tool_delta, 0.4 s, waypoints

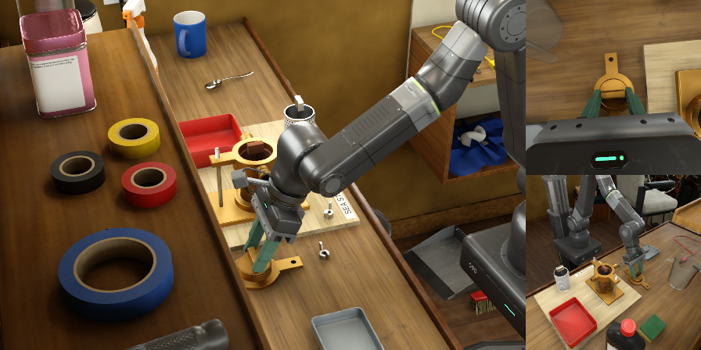R -41 1017 1144, -39 91 -11, -28 0 96, 44. Base. Camera 1959, -2 59 80, 100 3 0

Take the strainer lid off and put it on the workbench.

R499500500500500500518 B500500500
